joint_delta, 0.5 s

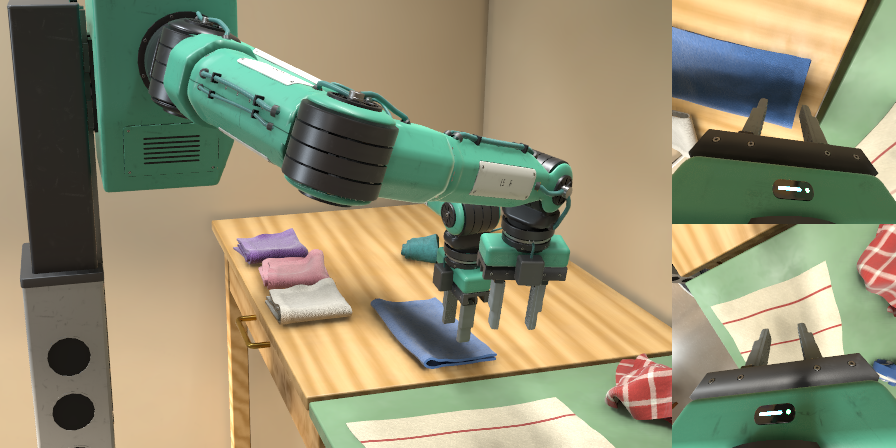R joints 74 80 -92 111 90 -71 -49, 470 -433 320, -2 17 -99, 98 -18 -5, 40. L joints 63 -13 -94 65 64 -90 83, 494 -185 205, -1 17 -99, 4 -99 -17, 48. Torso joints 751. Base. Camera -103 -1572 846, 26 92 -30, 96 -27 0

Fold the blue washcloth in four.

R500500500500500500501500 L477474485445482529465500 B500500500
